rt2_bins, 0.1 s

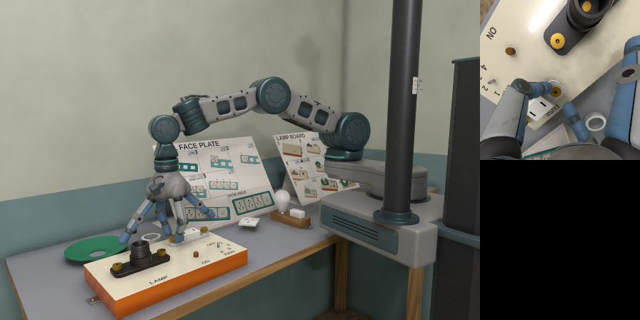R 290 549 68, -1 -2 -100, 98 21 -1, 32, tips 0 -31 160, 124 0 138, 0 20 157, -124 0 138. Base. Camera -507 764 374, 88 -46 -15, -47 -88 -2

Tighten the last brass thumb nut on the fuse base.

0 122 122 129 128 128 117 218 128 129 128 128 128 128 128 128 128 128 128 128 128 128 128
